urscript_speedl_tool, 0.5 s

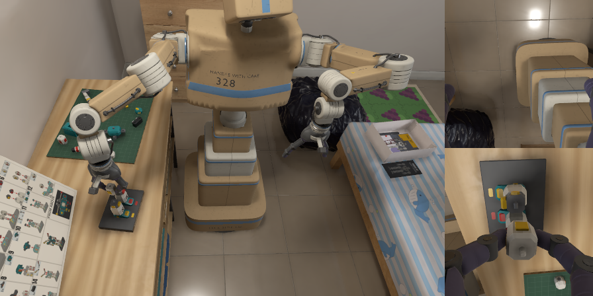R -302 836 463, -5 100 2, -99 -5 16, 19, tips 0 -16 145, 0 19 146. L 356 817 620, 0 100 0, -100 0 -6, 126, tips 0 75 146, 0 -74 147. Base. Camera 1784, 5 79 61, 100 -7 0

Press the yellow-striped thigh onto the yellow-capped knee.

speedl(in_tool([0.029, -0.006, 0.036, -0.01, 0.00, -0.11]), a=5) # right
rq_move(246) # right
set_thumb([0.000, 0.000, 0.000]) # right
set_index([0.000, 0.000, 0.000]) # right
speedl(in_tool([0.000, 0.001, 0.000, 0.00, 0.00, 0.00]), a=5) # left
rq_move(0) # left
set_thumb([0.000, 0.000, 0.000]) # left
set_index([0.000, 0.000, 0.000]) # left
set_base([0.000, 0.000, 0.000])
